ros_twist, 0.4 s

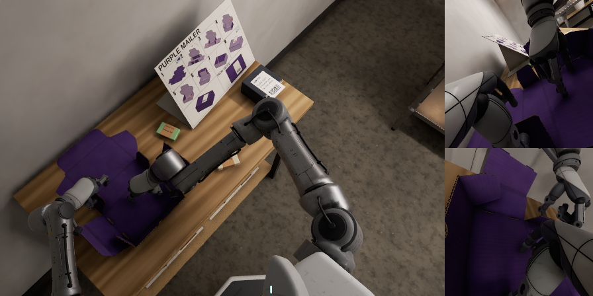R 631 -34 18, 1 1 -100, 55 83 1, 52, tips 11 4 133, 16 95 135, 7 47 78, -11 44 70. L 741 60 55, 6 -29 -95, -20 93 -30, 31, tips 14 -17 123, 16 -83 124, 6 -47 80, -11 -43 71. Base. Camera 170 115 1303, 27 -33 -90, -74 -67 2

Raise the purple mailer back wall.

right_twist: {linear: {x: 0.000, y: 0.000, z: 0.000}, angular: {x: 0.00, y: 0.00, z: 0.00}}
right_gripper: {position: 0.048}
right_thumb: {thumb_x: 0.000, thumb_y: 0.000, thumb_z: 0.000}
right_index: {index_x: 0.000, index_y: 0.000, index_z: 0.000}
right_middle: {middle_x: 0.000, middle_y: 0.000, middle_z: 0.000}
right_ring: {ring_x: 0.000, ring_y: 0.000, ring_z: 0.000}
left_twist: {linear: {x: -0.002, y: 0.077, z: -0.023}, angular: {x: 0.50, y: 0.03, z: -0.33}}
left_gripper: {position: 0.031}
left_thumb: {thumb_x: 0.000, thumb_y: -0.003, thumb_z: -0.003}
left_index: {index_x: 0.000, index_y: 0.000, index_z: 0.000}
left_middle: {middle_x: 0.000, middle_y: 0.000, middle_z: 0.000}
left_ring: {ring_x: 0.000, ring_y: 0.000, ring_z: 0.000}
cmd_vel: {linear: {x: 0.000, y: 0.000}, angular: {z: 0.000}}
